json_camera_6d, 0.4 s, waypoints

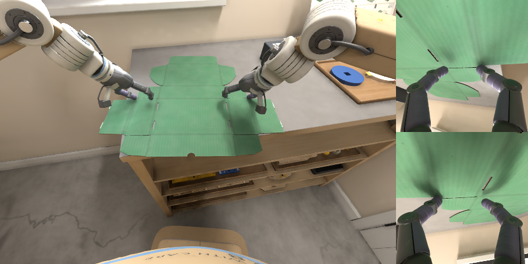R 137 -123 559, -20 8 98, -98 0 -20, 70, tips 0 -44 147, 0 43 147. L -191 -119 555, 30 22 93, -94 -7 33, 50, tips 0 34 146, 0 -33 147. Base. Head 3 52. Camera 389, 0 -61 -79
{"right": {"position": [0.137, -0.123, 0.559], "rotation": [0.012, 0.997, -0.081, -0.980, -0.004, -0.199], "gripper": 0.070, "thumb": [0.000, -0.044, 0.147], "index": [0.000, 0.043, 0.147]}, "left": {"position": [-0.191, -0.119, 0.555], "rotation": [-0.139, 0.973, -0.185, -0.942, -0.073, 0.326], "gripper": 0.050, "thumb": [0.000, 0.034, 0.146], "index": [0.000, -0.033, 0.147]}, "base": [0.000, 0.000, 0.000], "head": [0.061, 0.907]}

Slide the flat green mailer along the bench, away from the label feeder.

{"right": {"position": [0.135, -0.104, 0.549], "rotation": [0.055, 0.995, -0.080, -0.973, 0.035, -0.230], "gripper": 0.070, "thumb": [0.000, -0.044, 0.146], "index": [0.000, 0.044, 0.147]}, "left": {"position": [-0.191, -0.074, 0.524], "rotation": [-0.115, 0.966, -0.232, -0.953, -0.042, 0.300], "gripper": 0.051, "thumb": [0.000, 0.036, 0.146], "index": [0.000, -0.033, 0.147]}, "base": [0.000, 0.000, 0.000], "head": [0.061, 0.907]}
